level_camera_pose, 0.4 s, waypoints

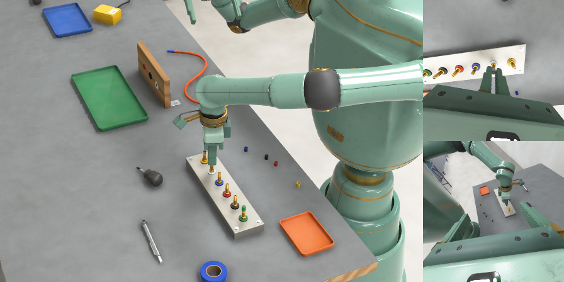R 24 895 1619, 21 48 -85, -97 -2 -26, 110. L 18 1165 1371, 0 100 0, -6 0 100, 9. Camera 1238, 1 63 78, 100 -1 0
R506724655521548415403498474110 L504791593500600500494500600009

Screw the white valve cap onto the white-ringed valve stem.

L504791593500600500494500600024
